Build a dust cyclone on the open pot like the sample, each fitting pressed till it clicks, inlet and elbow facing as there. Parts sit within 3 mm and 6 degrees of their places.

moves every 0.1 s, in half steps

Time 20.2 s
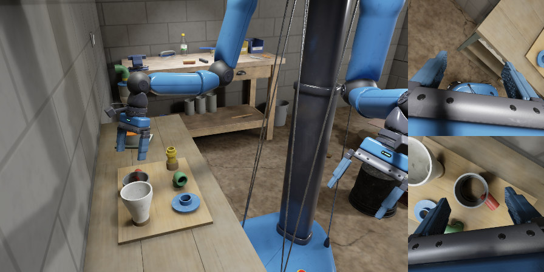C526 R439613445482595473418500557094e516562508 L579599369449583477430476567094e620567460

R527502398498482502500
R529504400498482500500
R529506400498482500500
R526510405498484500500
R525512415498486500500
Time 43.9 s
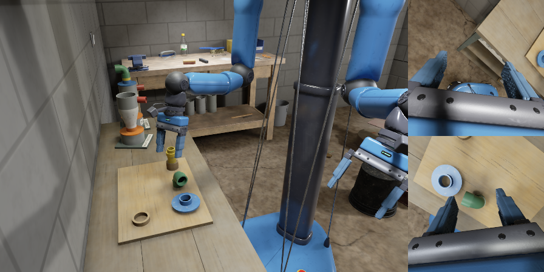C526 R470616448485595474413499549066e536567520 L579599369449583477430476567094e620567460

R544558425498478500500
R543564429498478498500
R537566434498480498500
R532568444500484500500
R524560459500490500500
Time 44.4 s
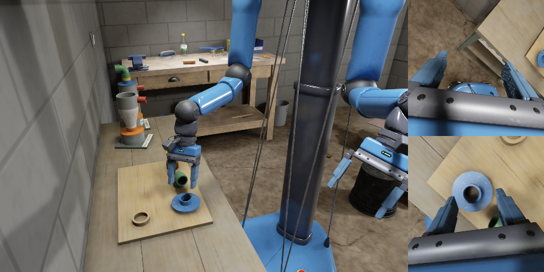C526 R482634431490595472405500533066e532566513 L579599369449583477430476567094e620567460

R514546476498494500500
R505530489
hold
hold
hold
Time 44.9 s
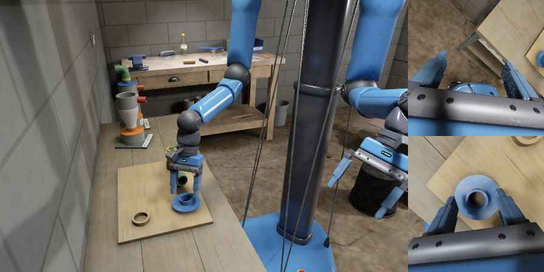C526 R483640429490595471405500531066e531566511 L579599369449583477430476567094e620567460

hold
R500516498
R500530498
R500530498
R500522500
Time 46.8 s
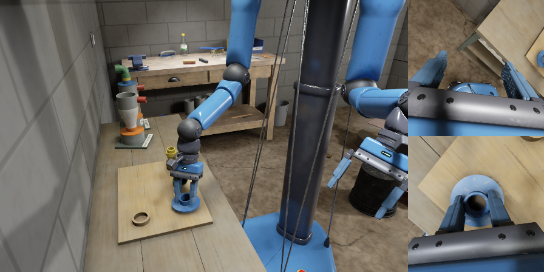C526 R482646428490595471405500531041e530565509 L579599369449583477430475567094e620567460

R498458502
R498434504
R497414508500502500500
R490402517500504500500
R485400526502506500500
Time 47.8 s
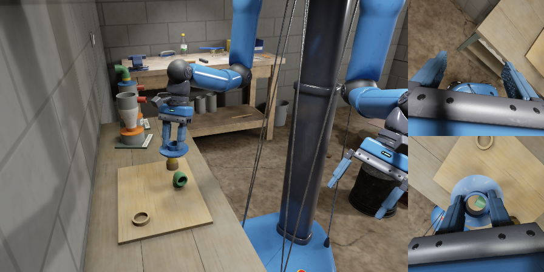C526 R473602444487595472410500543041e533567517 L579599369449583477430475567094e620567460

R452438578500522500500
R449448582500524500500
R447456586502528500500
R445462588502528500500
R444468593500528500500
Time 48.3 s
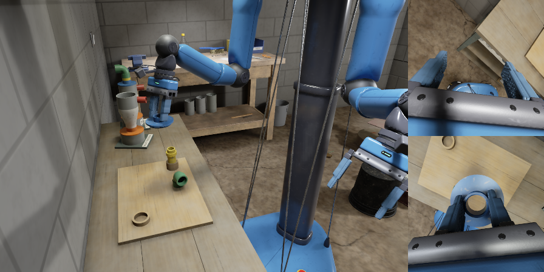C526 R459588467481595476422500563041e532566519 L579599369449583477430475567094e620567460

R442474595500530500500
R442478595502530500500
R442482595502530500500
R442486595502530500500
R442490597502530500500
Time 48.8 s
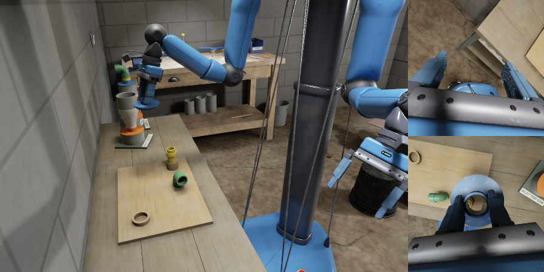C526 R444582493476595482443501582041e525566520 L579599369449583477430475567094e620567460

R442492597500528502500
R442494597500526502500
R442498597502526500500
R442500597502524500500
R442500597500524500500
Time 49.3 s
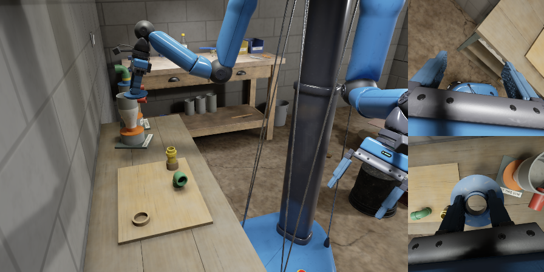C526 R428581519472595489465501594041e514563525 L579599369449583477430475567094e620567460

R446500592500522500500
R451500584502520502500
R463498564502514502500
R475498543500510500500
R488500521
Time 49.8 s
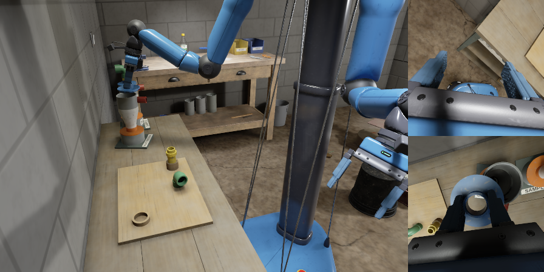C526 R416581539471595493480501598041e504560530 L579599369449583477430476567094e620567460

hold
hold
hold
R491500513500502502500
R483504528500506502500
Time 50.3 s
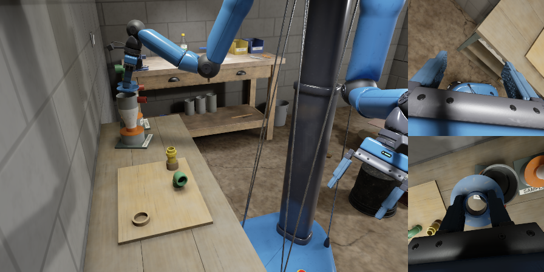C526 R416581540470595494481501598041e504559531 L579599369449583477430475567094e620567460

R476510541500508500500
R471516547502510500500
R480524534
R490528519500504502500
R497526508
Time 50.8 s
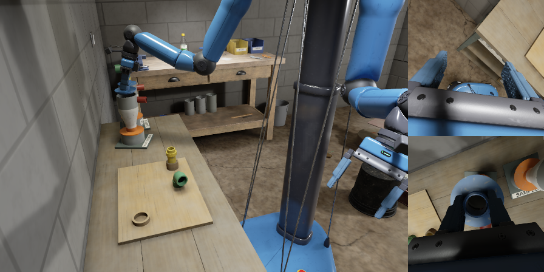C526 R409587550469595496488500599041e501557534 L579599369449583477430476567094e620567460

R500524500
R502522498
R500518500
R500512500
hold
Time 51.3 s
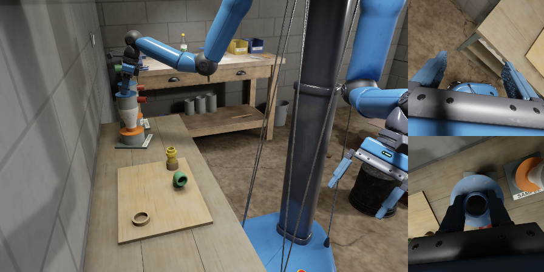C526 R409591550469595496488500599041e502558534 L579599369449583477430475567094e620567460

hold
hold
R500516500500500498500
R500522500
R500530500502500496500
R500536500
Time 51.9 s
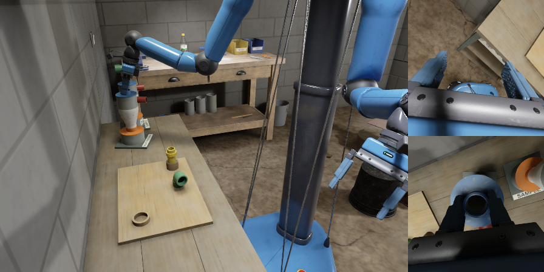C526 R409591550469595497488500599041e501558534 L580599369448582477430475567094e620566460

R498538500
R498542500
R498544500
R498542500
R500530500500500496500
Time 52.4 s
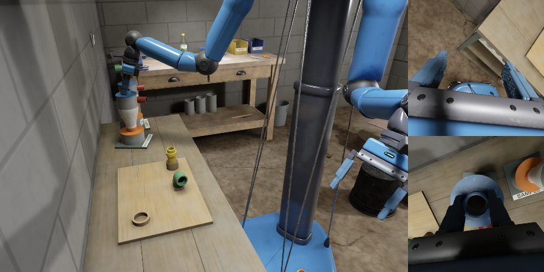C526 R409591550469595497488500599041e501558534 L580599369448582477430475567094e620567460

R500516500
R500504498500500498500
R502494498
R502492498
hold
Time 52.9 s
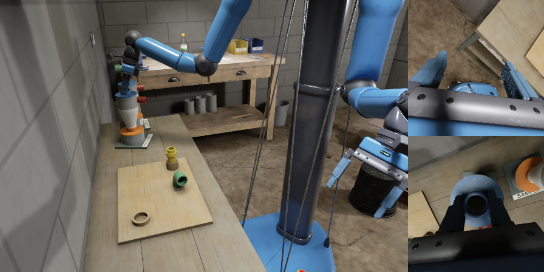C526 R409591550469595497488500599041e502558534 L579599369449583477430476567094e620567460

hold
R502492500500500500525
hold
hold
hold
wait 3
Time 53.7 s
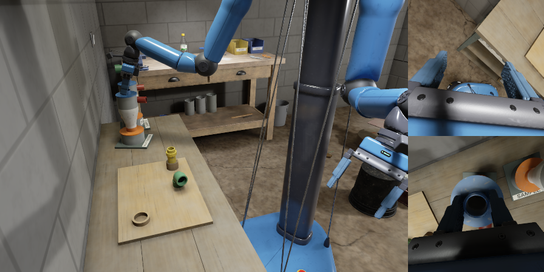C526 R409590550468595497488500599052e502558534 L579599369449583477430476567094e620567460

hold
hold
R500504500
R500500500
R500484500
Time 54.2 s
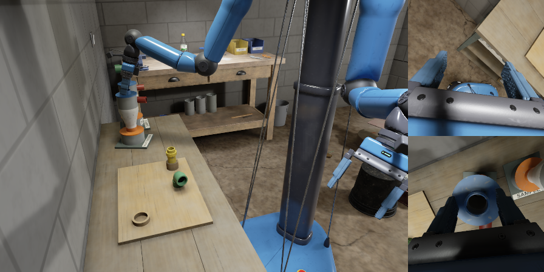C526 R409590550469595497488500599066e502558534 L579599369449583477430476567094e620567460

R502466498
R511456487500498500500
R523456473500496500500
R539464455500492500500
R554474438498488502500
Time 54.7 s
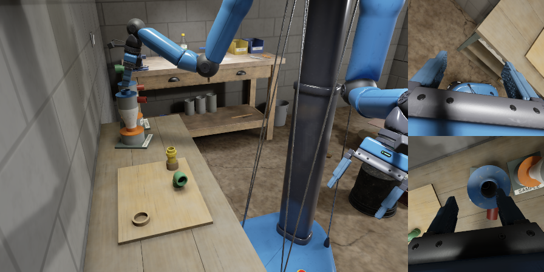C526 R416579543469595495483499599066e503559532 L579599369449583477430476567094e620567460

R562492427498486502500
R566510422498484502500
R566526420498484502500
R566538422498482502500
R564546425498482502500
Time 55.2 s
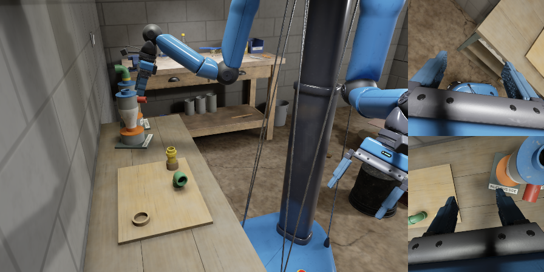C526 R434585521467594489468500595066e522565525 L579599369449583477430476567094e620567460

R560552427498480504500
R559556429498480504500
R559558431496480502500
R557562433496478502500
R555568434498478502500
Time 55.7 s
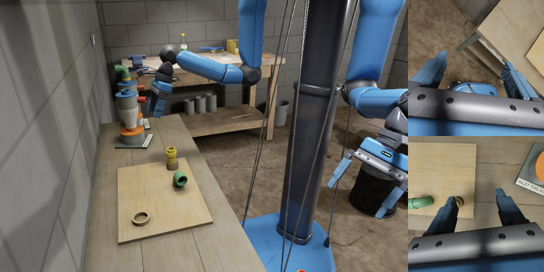C526 R451601502467593481450500587066e544567525 L579599369449583477430476567094e620567460

R553570436498478502500
R552572440496478502500
R546572447496480502500
R539570453498482502500
R527556469498488502500
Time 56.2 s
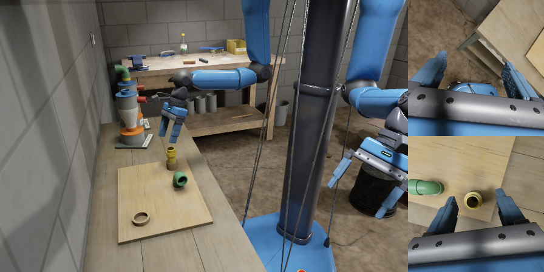C526 R463621487469592474435499576066e556566530 L579599369449583477430476567094e620567460

R514540484498492500500
R505520493
hold
hold
hold
R498512500
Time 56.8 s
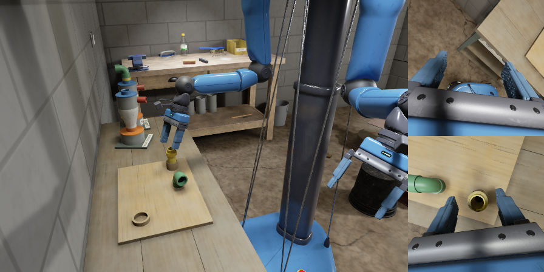C526 R465625485470591473433500574066e556565531 L579599369449583477430475567094e620567460

R498526500
R500530500
R500530500500502500464
R500526500
R500518500
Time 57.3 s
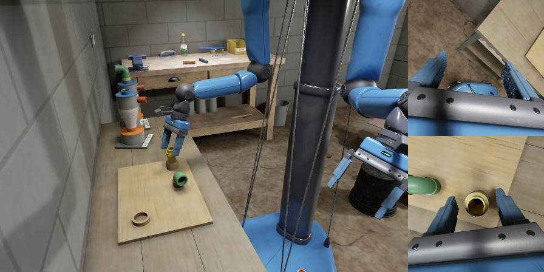C526 R464633485470591473434500575060e555566530 L579599369449583477430476567094e620567460

R500510500
hold
hold
hold
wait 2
R500484500
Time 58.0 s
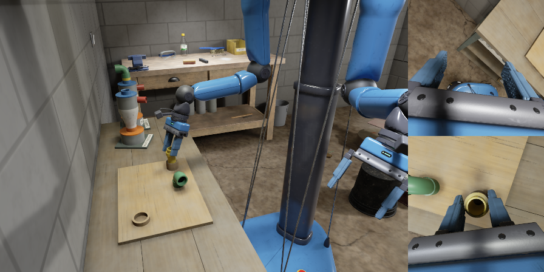C526 R464634485470591473434500575041e555566530 L579599369449583477430475567094e620567460

R500466500
R500454500
R498448502
R488438515500506500500
R475430529500512500500
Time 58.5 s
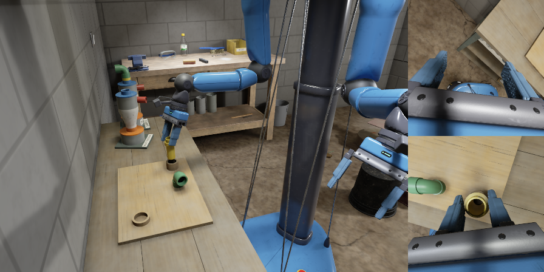C526 R463621487469591474435500576041e556565530 L579599369449583477430475567094e620567460

R464424542500518500500
R457420551500522500500
R452420556500522500500
R450422558502522500500
R448424558502522500500
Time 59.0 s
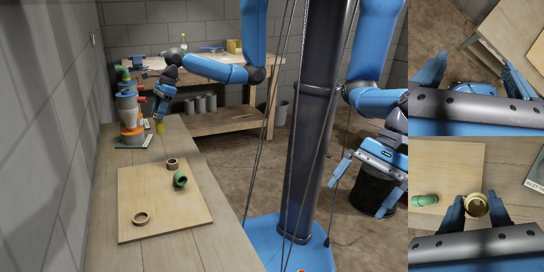C526 R451599501465591480451500587041e548567526 L579599369449583477430475567094e620567460

R448424560500522500500
R448428562500522500500
R446430562502522500500
R446430562502520500500
R445432564500520500500
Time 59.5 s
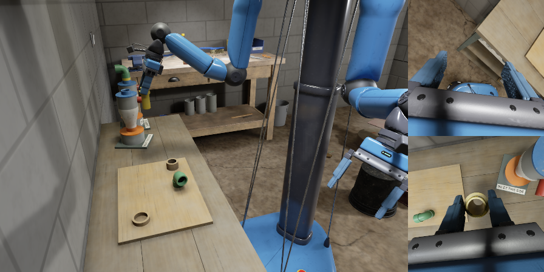C526 R437579518462591488470500595041e528566524 L579599369449583477430475567094e620567460

R443438567500520500500
R443442569502518500500
R443448569502518500500
R447460564500516502500
R459474551500512502500
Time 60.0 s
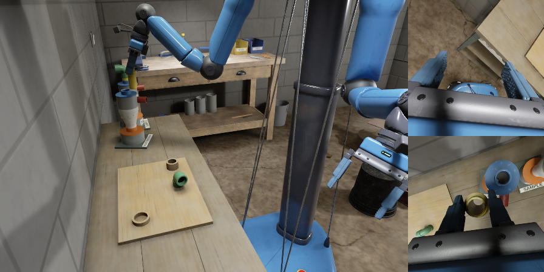C526 R422565535460592494485500599041e506560530 L579599369449583477430475567094e620567460

R474488535500508500500
R486496518
hold
R502498498
hold
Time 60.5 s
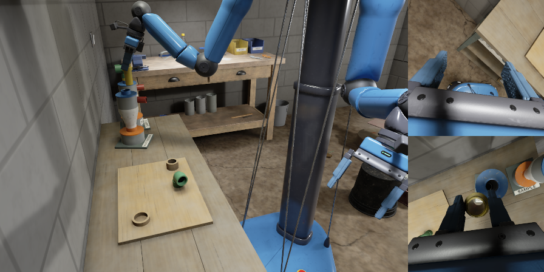C526 R417562541460592496490500600041e502558532 L579599369449583477430476567094e620567460

hold
hold
R487502513500502500500
R477504527500506502500
R468510538502508502500
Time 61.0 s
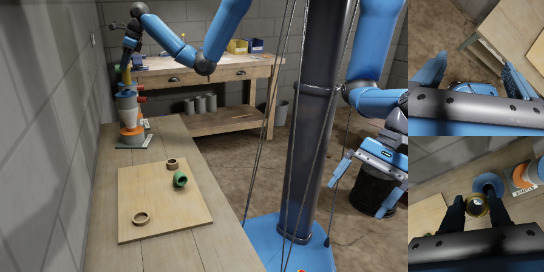C526 R414563544459591497492500600041e501558533 L579599369449583477430475567094e620567460

R464520542502508500500
R473526531
R488530517500502502500
R497528506500502502500
R502526500
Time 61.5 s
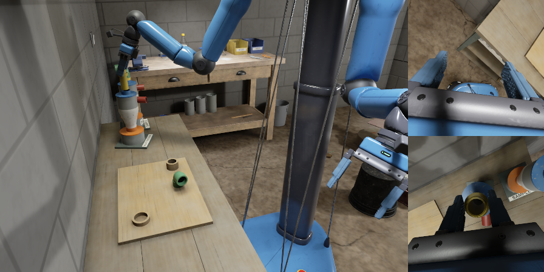C526 R408571551459591499497500600041e500557534 L579599369449583477430476567094e620567460

R502534498
R500544500
R500550500
R500552500
R500544500
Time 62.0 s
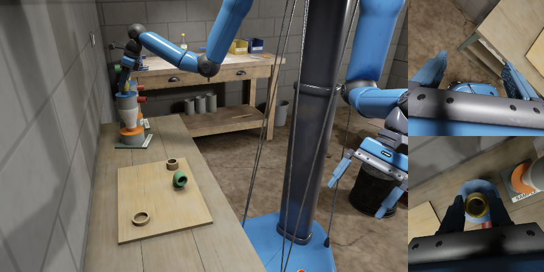C526 R409584551459591499497500600041e504559533 L579599369449583477430476567094e620567460

R502532500
R502518500
hold
R500508500
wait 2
R500516500500500496500
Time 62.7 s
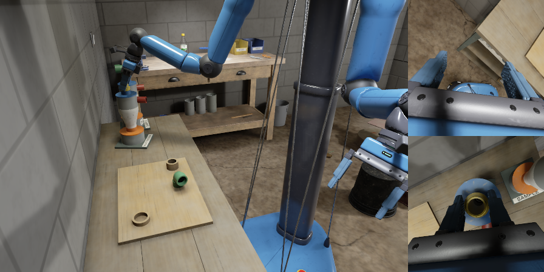C526 R409586551458591499496499600041e506560533 L579599369449583477430475567094e620567460

R500524500
R500530500499500494500
R500534500
R498540500
R498544500499500492500
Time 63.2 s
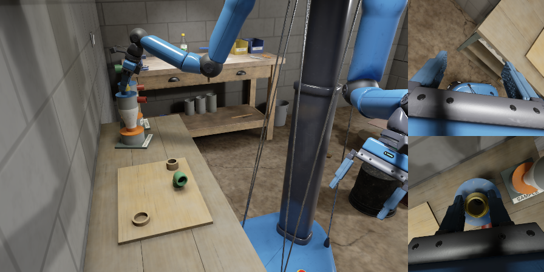C526 R409587551458591499496499600041e505560533 L580599369448582477430475567094e620566460

hold
R498542500
R500530500499500494500
R500516500500500496500
R500504500
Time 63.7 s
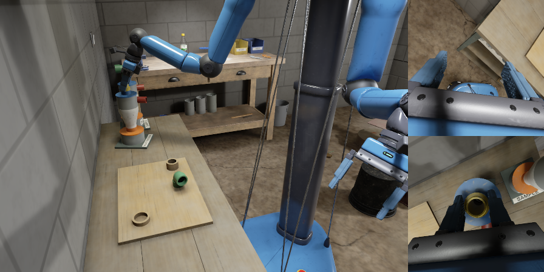C526 R409587551459591499496499600041e506560533 L579599369448583477430475567094e620567460

R500494500500502498500
R500492500
hold
R502492500500500502500
hold
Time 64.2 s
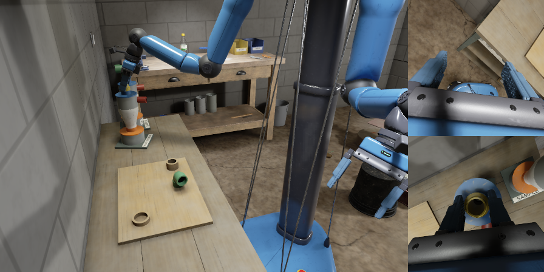C526 R409587551459591499496499600041e506560533 L579599369449583477430476567094e620567460

R500492500
R500492500500500500525
hold
hold
hold
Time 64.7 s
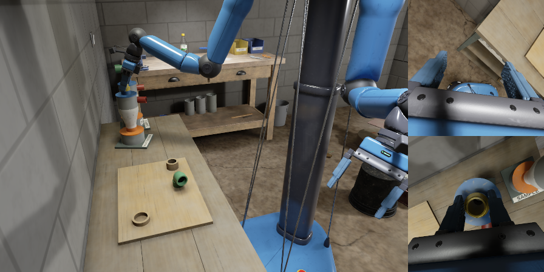C526 R408586551459591499496499600046e506560533 L579599369449583477430476567094e620567460

hold
hold
R502500500
R502484500
R502468500
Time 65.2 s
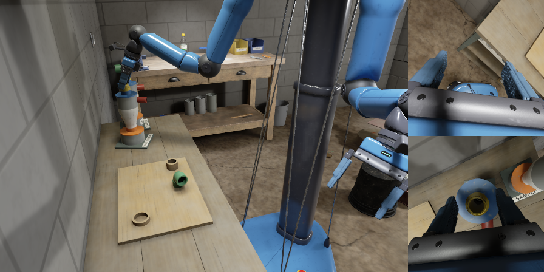C526 R409583551459591499496499600066e505559533 L579599369449583477430476567094e620567460

R505460493
R510456485500496500500
R524460465500488500500
R538466442500480498500
R548482424500470498500
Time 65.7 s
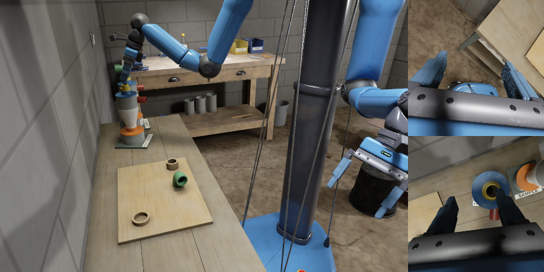C526 R415572541460591495485499599066e505560531 L579599369449583477430476567094e620567460

R555496414500460498500
R560510409500452496500
R562520409500448496500
R561532411500446496500
R559538411502444496500
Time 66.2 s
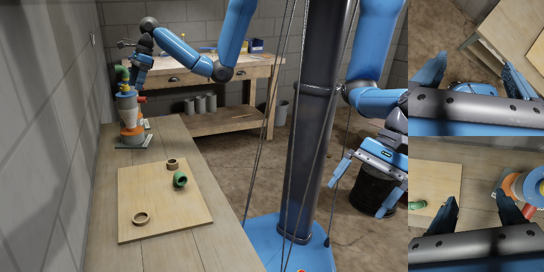C526 R432577516469593478441499581066e517564526 L579599369449583477430476567094e620567460

R559544413502444498500
R557546417500444498500
R558548421500444498500
R556552423502446498500
R554554426502446498500
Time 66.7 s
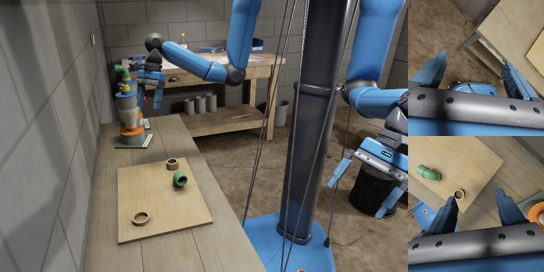C526 R446590495484594469410499544066e529566523 L579599369449583477430476567094e620567460

R552554428502444498500
R552558428502444498500
R553560430502444498500
R551562434502444500500
R549562436502446500500
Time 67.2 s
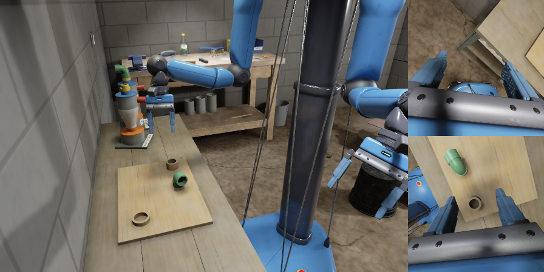C526 R463608474505595468401500486066e533567522 L579599369449583477430476567094e620567460

R547566436502448500500
R545568437502450502500
R542570441500456502500
R537566450500464500500
R526554465500478500500
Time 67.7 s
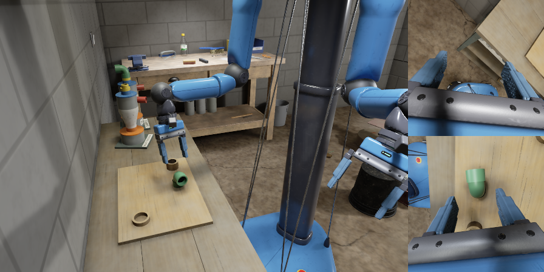C526 R474627458516595474415500447066e531566518 L579599369449583477430476567094e620567460

R514536480500490500500
R505518493
hold
hold
hold
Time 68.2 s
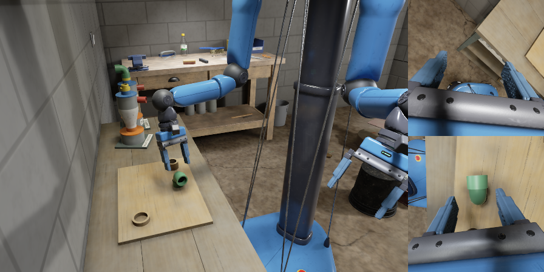C526 R476630457517595475417500445066e530566517 L579599369449583477430476567094e620567460

R498514500498502500500
R498528498498504500500
R498536500
R500538500
R500540500
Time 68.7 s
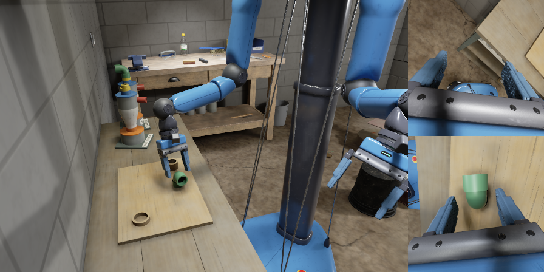C526 R475639456517595474416500446066e530566517 L579599369449583477430476567094e620567460

R500540500
R500536500
R500532500500500500463
R500526500
R500520500
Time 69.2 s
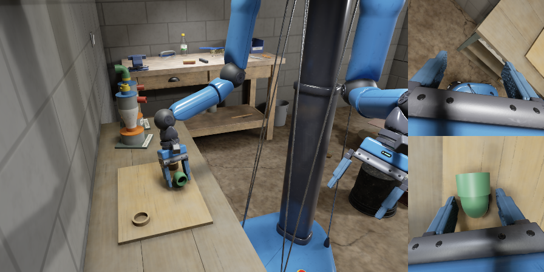C526 R475648456517595474416500446066e527566515 L579599369449583477430476567094e620567460

hold
R500502500
hold
hold
hold
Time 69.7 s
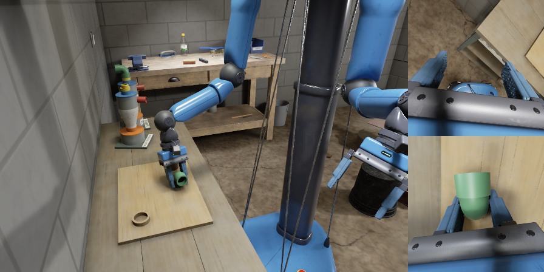C526 R475649456517595474416500446041e527566515 L579599369449583477430475567094e620567460

hold
hold
hold
R500482500
R498466502500502500500
R490456515500508500500
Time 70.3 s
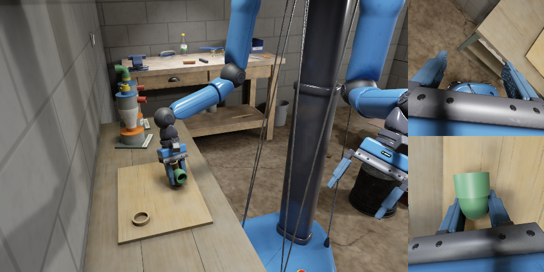C526 R475646456516595474415500447040e528566516 L579599369449583477430476567094e620567460

R479452532500516500500
R469442546500528500500
R460432557500540500500
R454430561500546500500
R454432561500552500500
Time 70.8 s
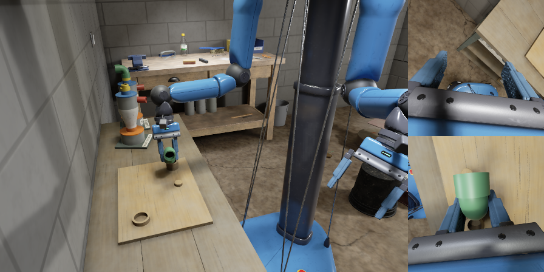C526 R466629470508595469403499475040e533567521 L579599369449583477430475567094e620567460

R454434561502554500500
R454434561502554498500
R454434561500554498500
R453436564500554500500
R453436565502554500500
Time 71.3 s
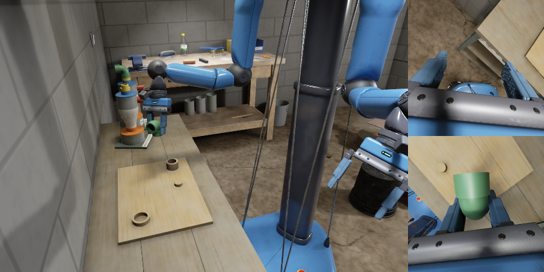C526 R453610487492595469404500527040e534567523 L579599369449583477430475567094e620567460

R453436565502552500500
R451436568500552500500
R449436570500554500500
R451438572502554500500
R451438572502554500500
